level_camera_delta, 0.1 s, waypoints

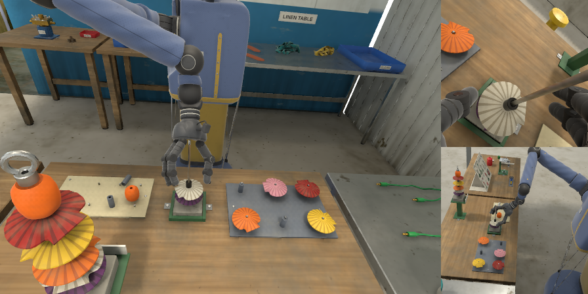R -44 523 535, 8 72 -69, -79 -37 -49, 102, tips 0 -63 177, 15 61 178, -15 61 178. Base. Camera 655, 5 60 80, 100 -9 0

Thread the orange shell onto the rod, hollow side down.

R499497500500500500501t500500500i500500500m500501500 B500500500
